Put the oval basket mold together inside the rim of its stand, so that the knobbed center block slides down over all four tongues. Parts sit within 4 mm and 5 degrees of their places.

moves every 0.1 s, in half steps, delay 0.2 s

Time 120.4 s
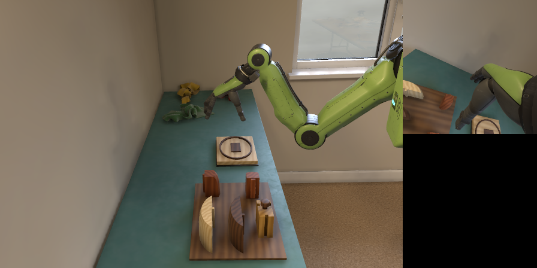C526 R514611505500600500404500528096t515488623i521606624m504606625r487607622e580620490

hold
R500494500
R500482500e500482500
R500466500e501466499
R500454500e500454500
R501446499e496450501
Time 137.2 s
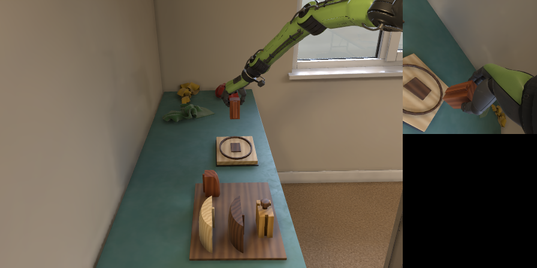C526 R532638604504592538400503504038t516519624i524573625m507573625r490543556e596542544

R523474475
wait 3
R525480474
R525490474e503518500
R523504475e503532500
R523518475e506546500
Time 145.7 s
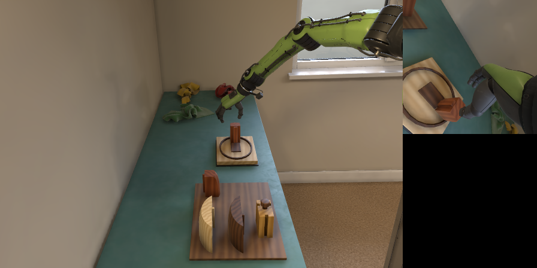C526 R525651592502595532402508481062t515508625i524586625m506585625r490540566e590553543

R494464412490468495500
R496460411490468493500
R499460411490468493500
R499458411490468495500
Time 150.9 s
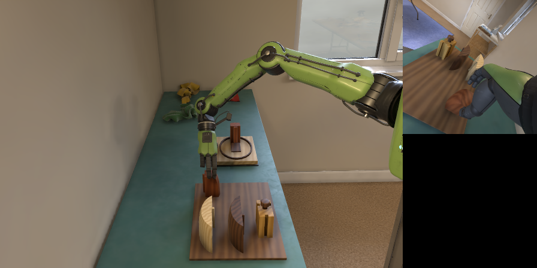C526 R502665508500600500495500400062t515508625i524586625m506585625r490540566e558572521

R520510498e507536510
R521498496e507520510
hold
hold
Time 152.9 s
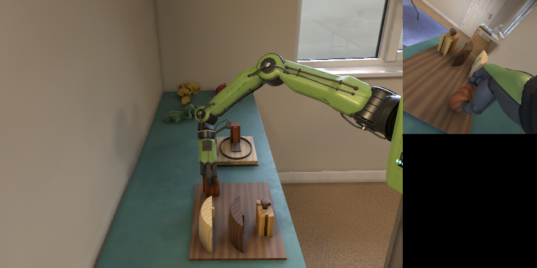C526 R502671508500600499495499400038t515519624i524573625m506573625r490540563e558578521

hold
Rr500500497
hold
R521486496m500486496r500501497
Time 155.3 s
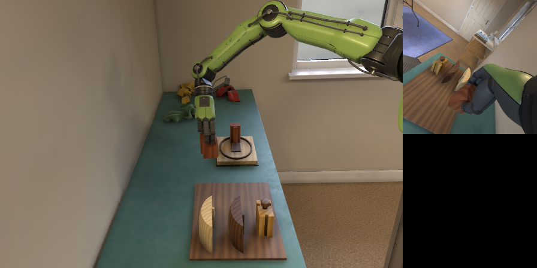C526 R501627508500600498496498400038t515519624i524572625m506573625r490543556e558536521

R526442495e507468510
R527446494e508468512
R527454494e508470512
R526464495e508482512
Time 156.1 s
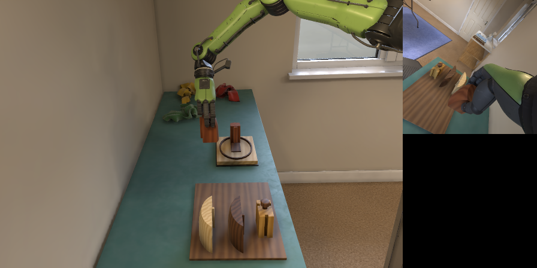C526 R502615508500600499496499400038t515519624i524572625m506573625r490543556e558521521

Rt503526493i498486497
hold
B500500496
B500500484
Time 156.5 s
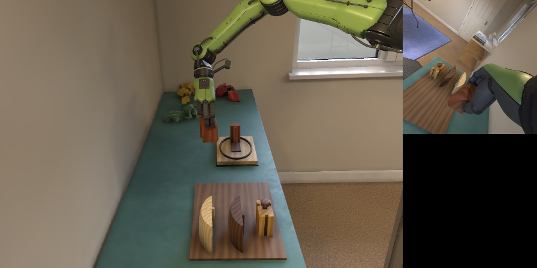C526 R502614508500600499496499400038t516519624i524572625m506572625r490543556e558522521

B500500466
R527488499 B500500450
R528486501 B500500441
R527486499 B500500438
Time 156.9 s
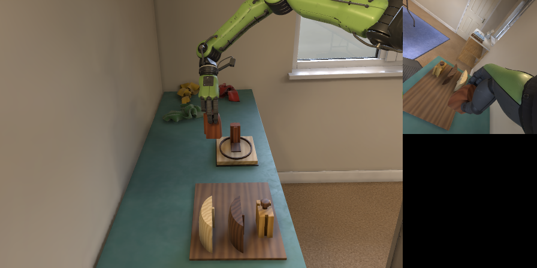C526 R509615521500600499487499401038t516519624i524572625m506572625r490543556e566522529

B500500442
B501500454
R519486485 B501500471
B500500488
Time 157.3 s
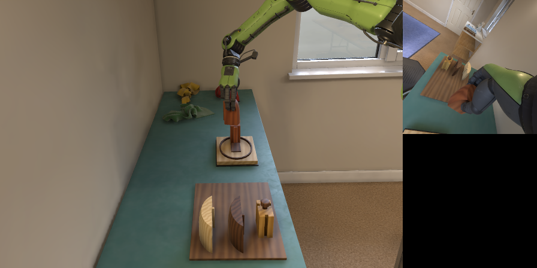C526 R527614545499600499470499404038t516519624i524572625m506572625r490543556e584522542

R518488484
hold
hold
hold
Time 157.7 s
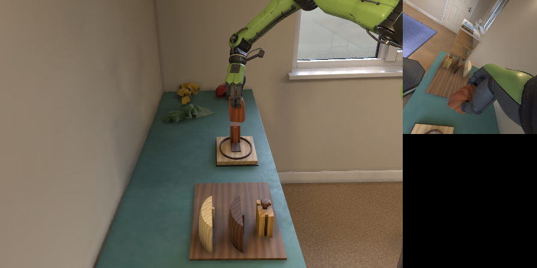C526 R529615546499600499468499405038t516519624i524572625m506572625r490543556e587522544

hold
R523492495500508500500
R521498499501518499500
R520504503501526499500t501526493
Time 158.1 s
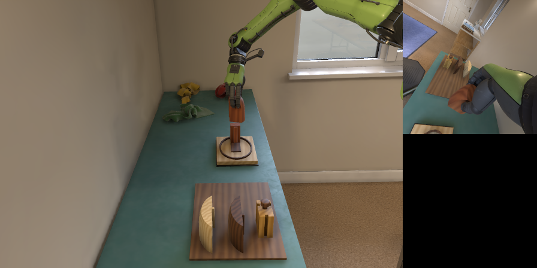C526 R529615547500600499467499406038t516519624i524572625m506572625r490543556e587522544

R518508508503532500500
R518510511501534501500
R518508511501534501500
R518508511501534499500
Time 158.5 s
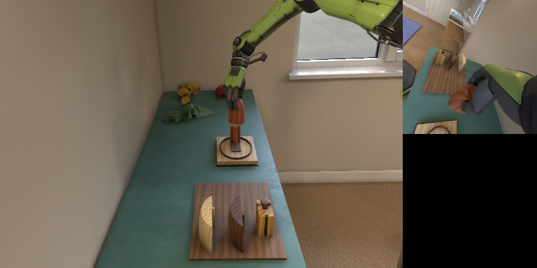C526 R528619551500600500447500415038t516519624i524572625m506572625r490543556e591524546

R517508509501534499500
R517508509501534501500
R518506511501536501500
R518506511501534501500
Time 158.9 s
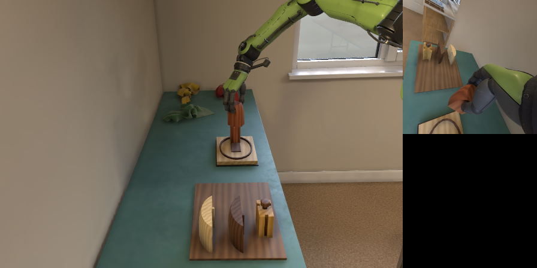C526 R528624555500600500427500432038t516519624i524572625m506572625r490543556e595527549

R519506512503534500500
R518506511503534500500
R518506511501536501500
R521504511501534501500
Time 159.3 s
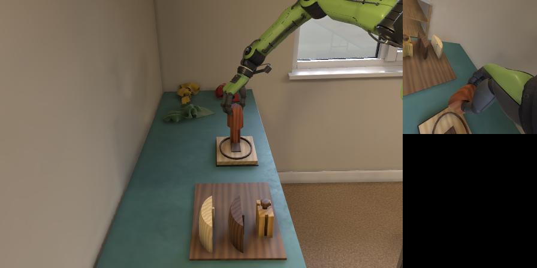C526 R528629560500600501412501453038t516519624i524572625m506572625r490543556e598530551

R522502512501534501500
R522502512503534500500
R522502512503534500500
R522500512501534501500
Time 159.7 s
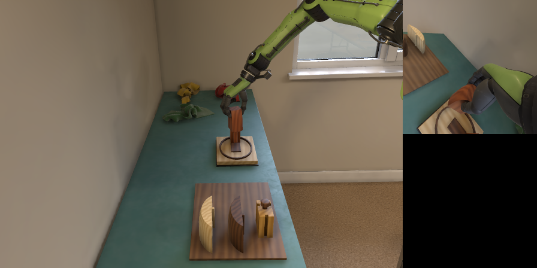C526 R529634565500600501403500477038t516519624i524572625m506572625r490543556e601532552

R522500512500534503500
R521496508501528501500
R520492503501520501500
R517486498
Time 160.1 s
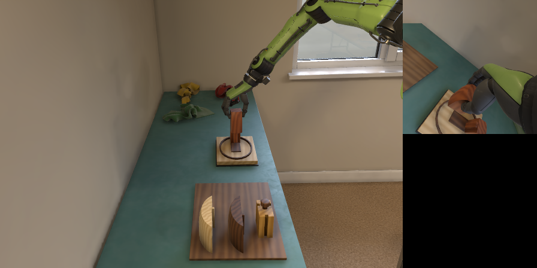C526 R530637570499600501400499501038t516519624i524572625m506572625r490543556e602534552

hold
hold
hold
R515486489
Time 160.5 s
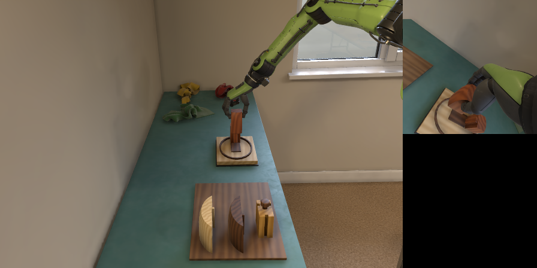C526 R530638571499600502400499505038t516519624i524572625m506572625r490543556e603534553

R515498489t500526493e511524503
R516512491e511538503
R516526491e510546505
R514538492e508552503
R513540491e508552503
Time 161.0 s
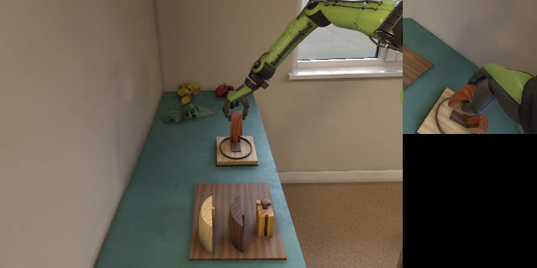C526 R530642570499600502400499505038t514519624i523572625m506572625r490543556e603540553

R512534492e508552503
R510530493e511550503
R510530493e511550503
R510532493499500501500e510552505
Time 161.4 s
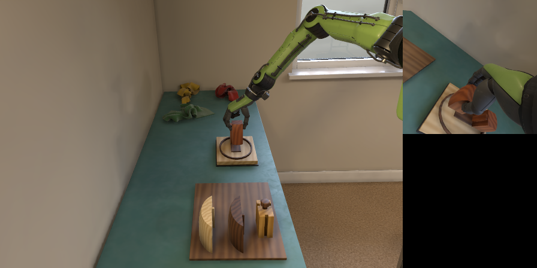C526 R531653570499600502400499505038t514519624i523572625m506572625r490543556e603550553

R510526493e511550503
R510514493t503526494e511544503
R512498492e510526505
hold
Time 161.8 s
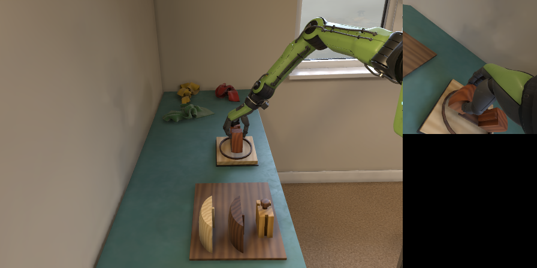C526 R530663570499600502400499505038t514519624i523572625m506572625r490543556e603560553

hold
hold
hold
hold
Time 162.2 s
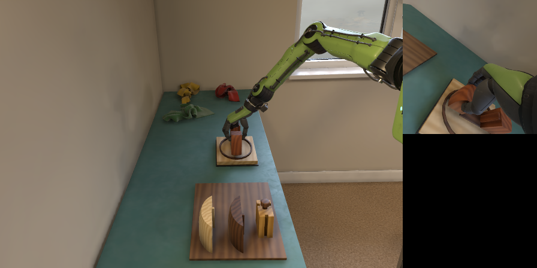C526 R530663570499600502400499505038t515519625i523572625m506572625r490543556e603560553

hold
R516482491
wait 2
R516482491
R517484489499500499500
R516484488
hold
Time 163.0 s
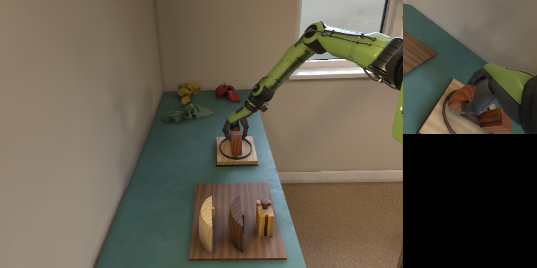C526 R530664570499600501400499505038t515519625i523572625m506572625r490543556e603560553

hold
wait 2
Rt503527493
hold
hold
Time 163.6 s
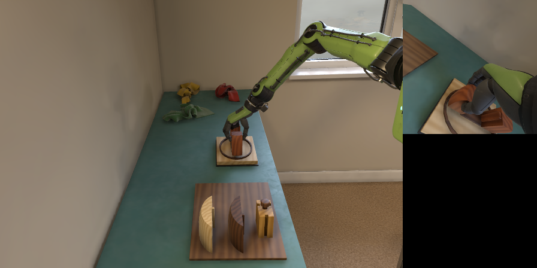C526 R530664570500600501400499505038t515519625i523572625m506572625r490543556e603560552

R514486492
R514496492e508520503
R516504491e508528503
R514502492e508526503
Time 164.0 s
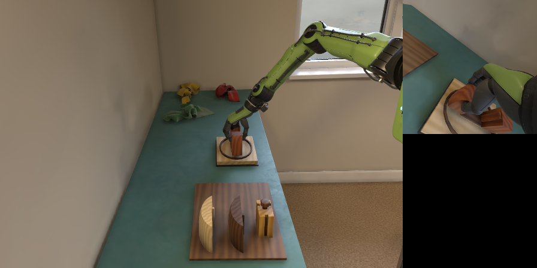C526 R530664570499600501400499505038t515519625i523572625m506572625r490543556e603561552

R514490492
hold
hold
hold
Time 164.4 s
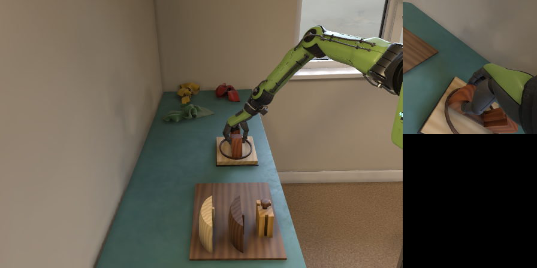C526 R530667570499600501400499505038t515518625i523572625m506572625r490543556e603563552

hold
R514482492
hold
hold
hold
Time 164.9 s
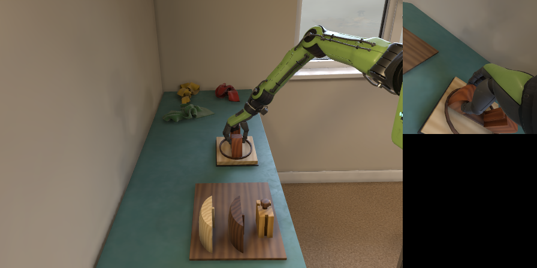C526 R530667570499600501400499505038t516518625i523572625m506572625r490543556e602563552

R516484491t501519496i499491498m500491497
Rt500506499i500497499m500497499
Rt500499500i500501500m500501500
Rt500498500i500502500m500502500
Rt500497500i500503500m500503500
R516484491t500496500i500504500m500505500r500500501
Rt500493500i500508500m500509500r500498505
Rt500496500i500507500m500507500r500499505
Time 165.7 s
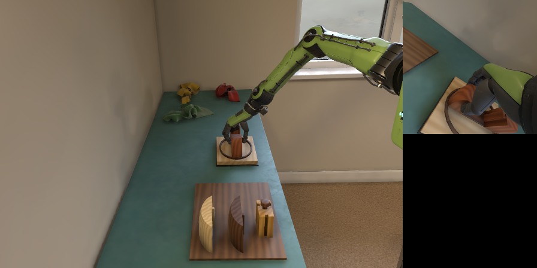C526 R530667570499600501400499505045t515515625i524575625m506575625r490543556e602563552

Rr500499505
Rr500499505
Rr500499505
hold
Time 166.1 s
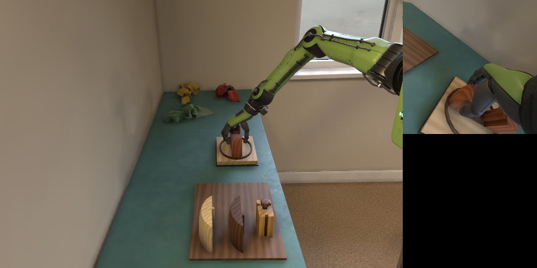C526 R530667570499600501400499505057t515510625i524582625m507583625r490541562e603563552

hold
R516482491
R516472491e508496503
R515456489e508480503
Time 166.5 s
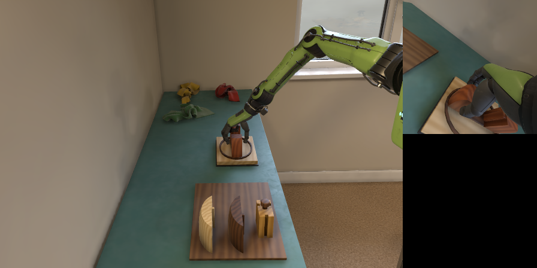C526 R530667570499600501400499505057t515510625i524582625m507583625r490540566e603563552

R515440489e508468503
R517430489e510462505
R517428489e511462503
R519430491e510462505
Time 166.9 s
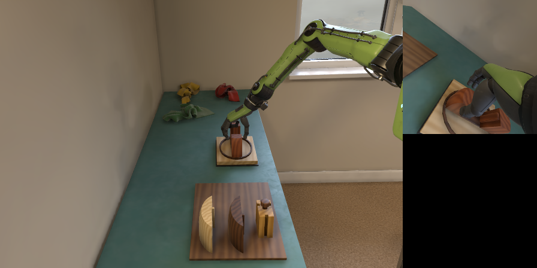C526 R530659570499600500400499505057t515510625i524582625m507583625r490540566e602556552

R519440491e508464503
R520454489e508474503
hold
hold
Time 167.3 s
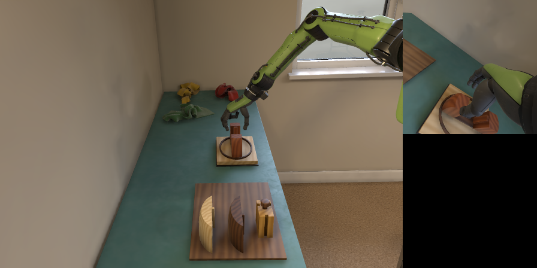C526 R530650570499600501400499505057t515510625i524583625m507583625r490540566e602546552

hold
hold
hold
B500500503
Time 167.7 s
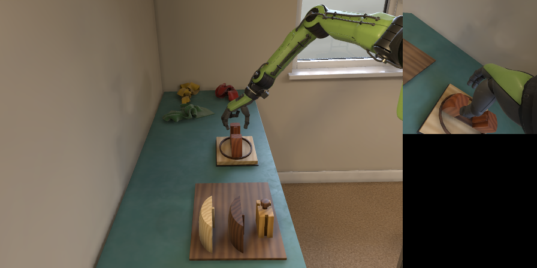C526 R530650570500600501400500505057t515510625i524583625m507583625r490540566e602546552

B500500513
B500500529
R512482489 B500500544
R510482488 B500500556
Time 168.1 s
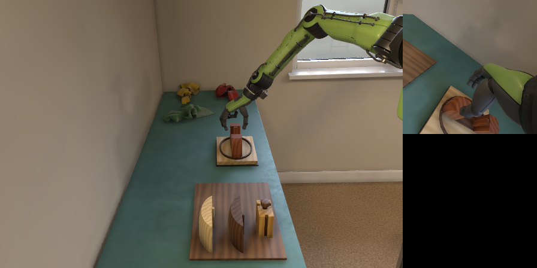C526 R525650565499600501400499501057t515510625i524582625m507583625r490540566e598546550

R512482486 B500500565
B500500571
B500500571
B500500568
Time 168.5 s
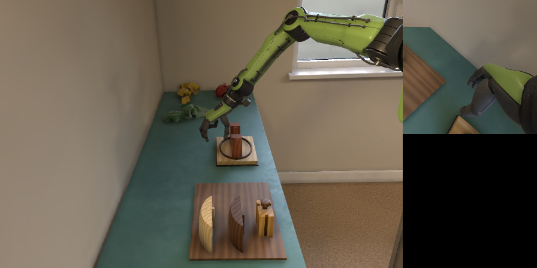C526 R502650539499600501402499482057t515510625i524583625m507583625r490540566e576546538

B500500562
B500500552
B500500539
R520484501 B500500523
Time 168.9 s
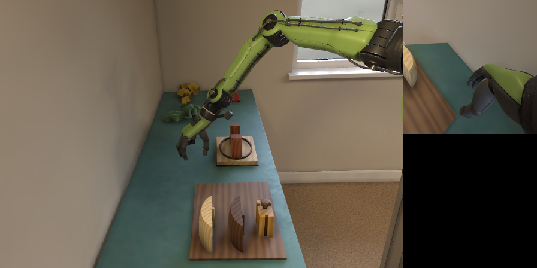C526 R485650509499600501407500464057t515510625i524583625m507583625r490540566e558546522

R520484503
hold
R518482502
hold
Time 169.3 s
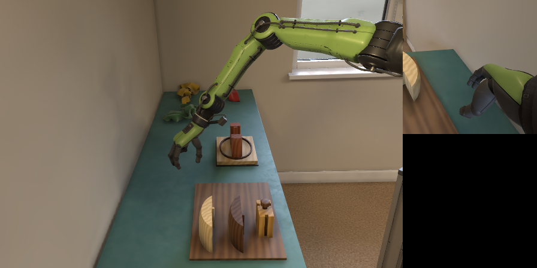C526 R482650502499600501408500460057t515510625i524583625m507583625r490540566e554546518

hold
R523488495500502508500i500501500m500501500
R530494494498506516500
R537502484499510523500
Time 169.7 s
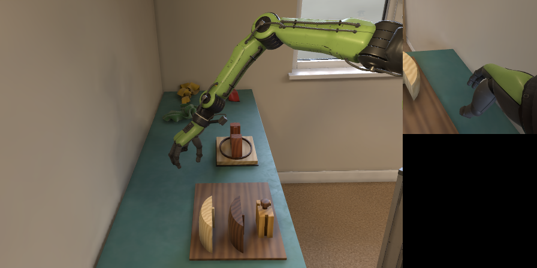C526 R482650502497600500408497461057t515510625i524583625m507583625r490540566e556547520

R538506470499512525500
R537506457499514525500
R534506449502516523500
R533506444504518519500
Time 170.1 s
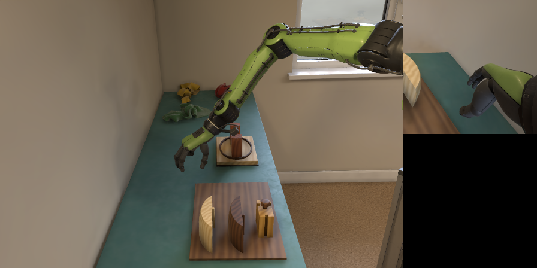C526 R487653497480598501407481469058t515510625i524583625m507584625r490540566e568561529

R530508444504518516500
R529510443504520510500
R527512441506522503500
R525514436507522499500
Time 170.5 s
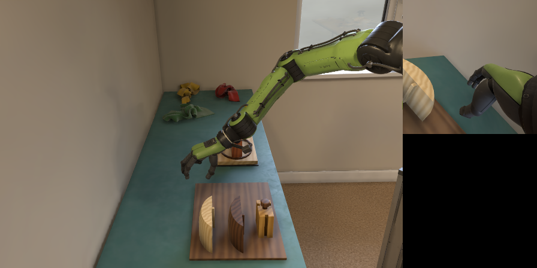C526 R491655485470595507406472482058t515510625i524583625m507584625r490540566e581585528

R519516430507520493500
R514516424507520488500
R513512420508518482500
R511506415508514476500
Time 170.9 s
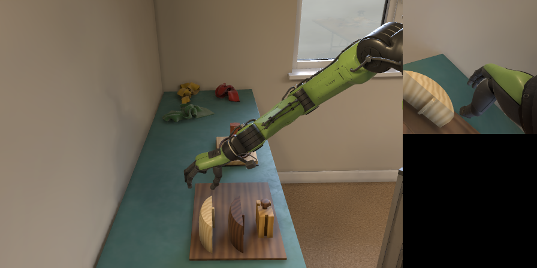C526 R493656472477596516403478496058t515510625i524583625m507584625r490540566e585609512

R510502411505512473500
R511500418504508477500
R512500431502504482500
R509504451
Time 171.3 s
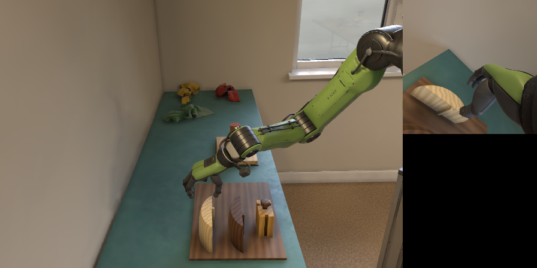C526 R495654459497598520400496504058t515510625i524583625m507584625r490540566e580620491

R507508466
hold
hold
hold
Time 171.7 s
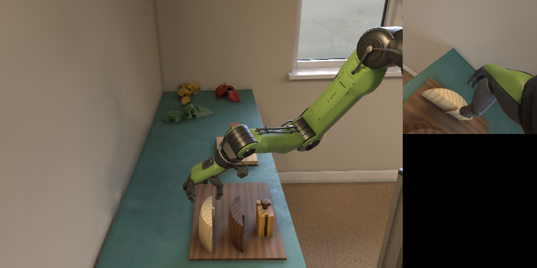C526 R496653456501598521400500504058t515510625i524583625m507584625r490540566e578621487

R505520470e497510491
R505536473e497526491
R505554473e500540492
R505564473e500546492
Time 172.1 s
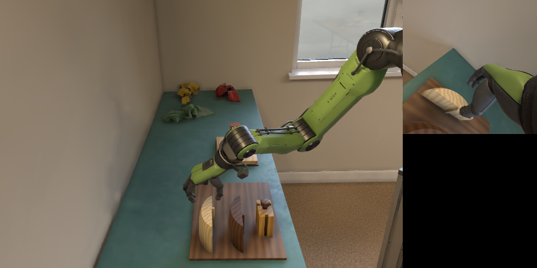C526 R496655456501598520400500504058t515510625i524583625m507584625r490540566e578624487

R507564472e500548492
R507560472e499548490
R505554473e497546491
R505544473e495544491
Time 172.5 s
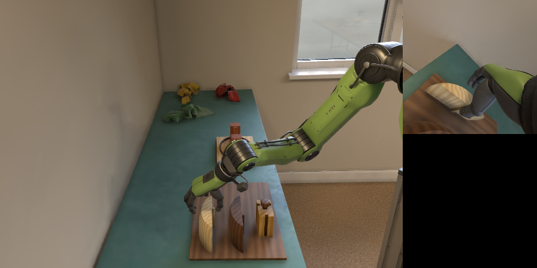C526 R496666456501598520400501504058t515510625i524583625m507584625r490540566e579634487

R505526473e495528491
hold
hold
hold
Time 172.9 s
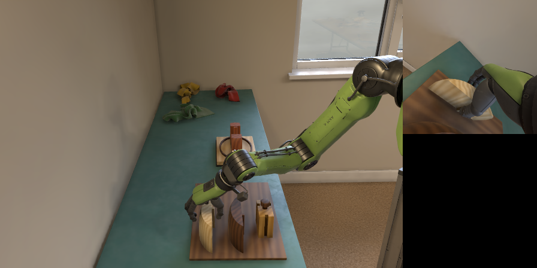C526 R496671456501598520400500504058t515510625i524583625m507584625r490540566e578639487

hold
Rt500503500i500497500m500497500
Rt500505500i500495500m500495500
Ri500495500m500495500
Rt499504500i500495500m500495500
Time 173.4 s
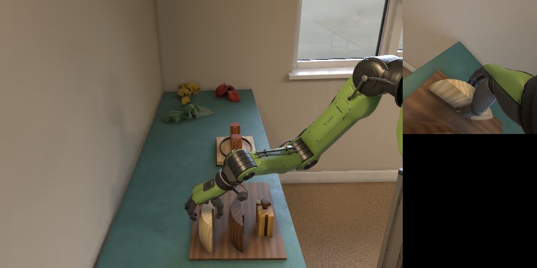C526 R496671456501598520400500504053t516513625i524581625m507581625r490540566e578639487

Rt499504500i500495500m500495500
Rt500504500i500495500m500495500
Rt500504500i500495500m500495500
Rt500504500i500501500m500495500
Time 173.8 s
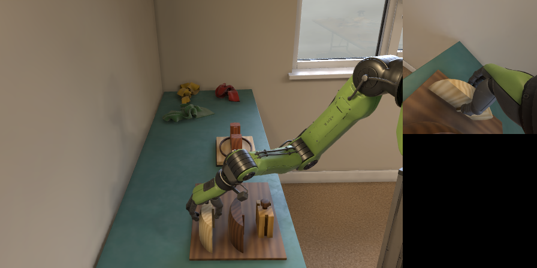C526 R496671456501598520400500504042t515518625i524575625m506575625r490540566e578639487

Rt500504500i500502500m500495500
Rt500505500i500502500m500500499
Rt500503499i500497500m500498499
Rt501514497i499491499m499492497r500500498
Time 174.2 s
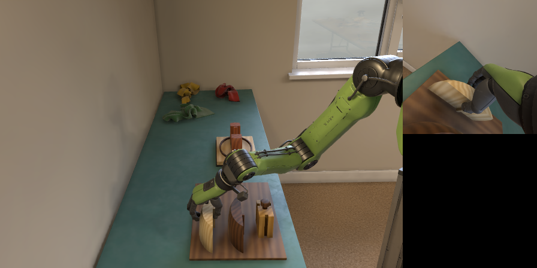C526 R496671456501598520400500504037t515521625i524575625m507572626r490540566e578639487

Rt502523493i499487497m499485495r500500497
Rt503528491i499486496m499483494r500500497
Rt503529491i499486497r500500497
Rr500500497
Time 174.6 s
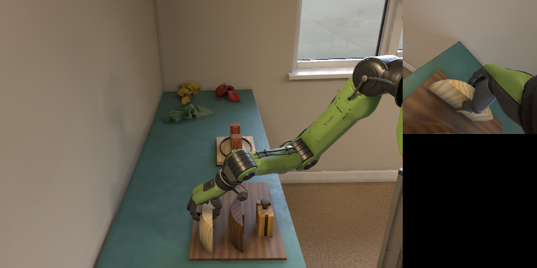C526 R496671456501598520400500504033t515523624i524572625m506571625r490540563e578639487

Rt502528491r500500497
Rr500500497
hold
Rr500501498
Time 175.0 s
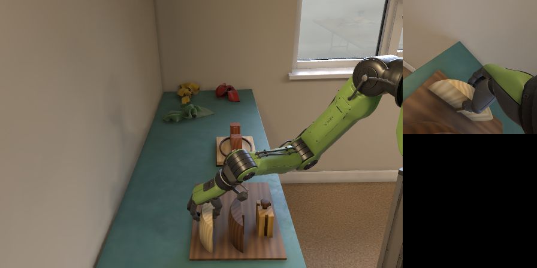C526 R496671456501598520400500504032t515524624i524572625m506571625r490540559e578639487

R505506473
R505496473e497488491
R505480473r500501499e497472491
R505468473e497462491
R507458475e496460493
